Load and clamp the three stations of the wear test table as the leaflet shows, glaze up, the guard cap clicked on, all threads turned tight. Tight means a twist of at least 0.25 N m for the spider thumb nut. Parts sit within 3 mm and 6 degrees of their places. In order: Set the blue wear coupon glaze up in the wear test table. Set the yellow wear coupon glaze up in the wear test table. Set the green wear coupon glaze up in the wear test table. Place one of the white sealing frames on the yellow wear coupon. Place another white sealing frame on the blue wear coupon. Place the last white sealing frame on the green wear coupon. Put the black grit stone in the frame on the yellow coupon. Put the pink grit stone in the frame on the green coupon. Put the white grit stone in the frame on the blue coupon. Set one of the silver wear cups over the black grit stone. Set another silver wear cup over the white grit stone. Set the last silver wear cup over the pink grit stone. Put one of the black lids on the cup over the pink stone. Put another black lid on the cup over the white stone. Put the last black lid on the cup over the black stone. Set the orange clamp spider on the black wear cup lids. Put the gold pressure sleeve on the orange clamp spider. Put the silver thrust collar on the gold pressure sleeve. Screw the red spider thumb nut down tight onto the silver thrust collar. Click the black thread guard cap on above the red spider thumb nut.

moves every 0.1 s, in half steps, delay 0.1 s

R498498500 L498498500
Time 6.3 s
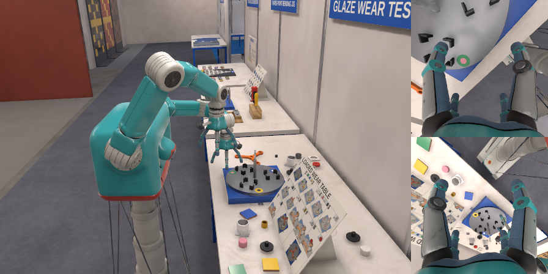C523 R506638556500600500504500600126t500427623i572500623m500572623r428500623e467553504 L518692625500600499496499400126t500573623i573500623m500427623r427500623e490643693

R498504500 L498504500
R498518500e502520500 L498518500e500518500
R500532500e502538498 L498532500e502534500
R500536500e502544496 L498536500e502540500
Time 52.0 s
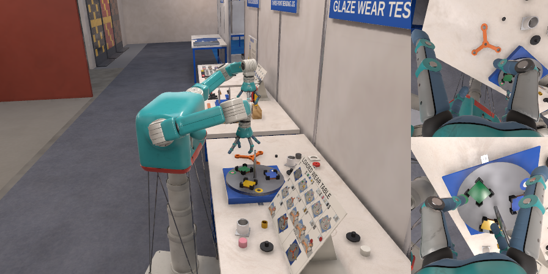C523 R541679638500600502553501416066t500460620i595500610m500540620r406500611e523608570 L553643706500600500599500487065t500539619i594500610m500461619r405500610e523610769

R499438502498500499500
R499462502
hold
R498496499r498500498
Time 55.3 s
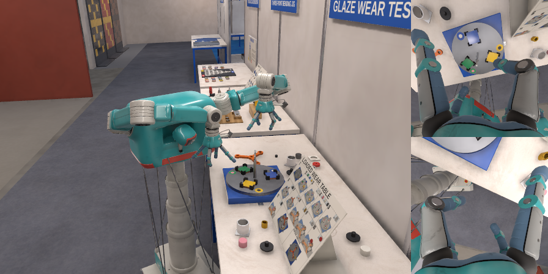C523 R500668579500600500467500406065t500461620i595500610m500539620r408500612e435601552 L561643611500600500551500414065t500539619i595500610m500461619r405500610e591611677

R499498498 B512463446
B512461444
R497498500 B511459447
Rr498500498 B510456452
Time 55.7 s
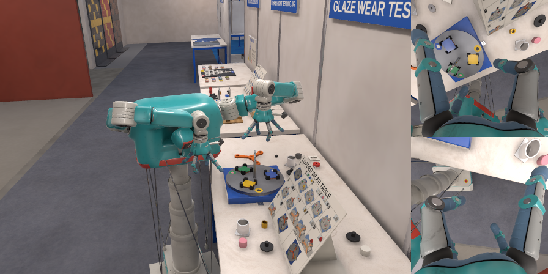C523 R487668563500600500447500415065t500461620i595500610m500539620r408500612e419601551 L554643581500600500531500405065t500539619i595500610m500461619r405500610e598611639

B509454460
Rr496500496 B508452468
B506450478
B503448489
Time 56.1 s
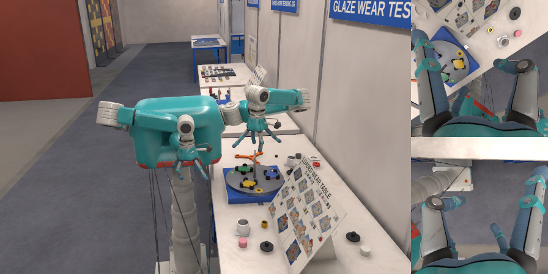C523 R475668552500600500433501426065t500461620i595500610m500539620r408500613e405601553 L544643557500600500514500401065t500539619i595500610m500461619r405500610e597611606

R502496504 B500446502
R503496507 L502496508
hold
hold
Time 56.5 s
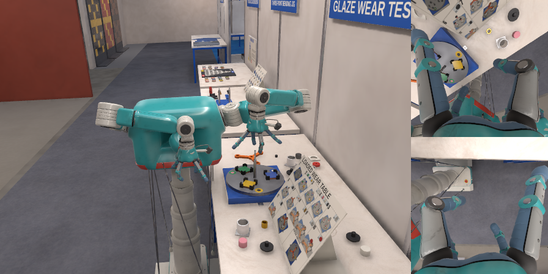C523 R477668551500600500435501424065t500461620i595500610m500539620r408500612e405601551 L546643559500600500517500401065t500539619i595500610m500461619r405500610e597610604

hold
hold
hold
hold
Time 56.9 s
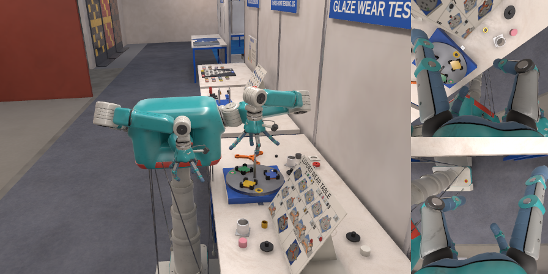C523 R473668550501600500431501428065t500461620i595500610m500539620r408500612e402601553 L542643555500600501512501401065t500539619i595500610m500461619r405500610e596611599

hold
hold
Rr498500498 Li502500498
R494494501 L508494503t500501501m500499501 B500500499
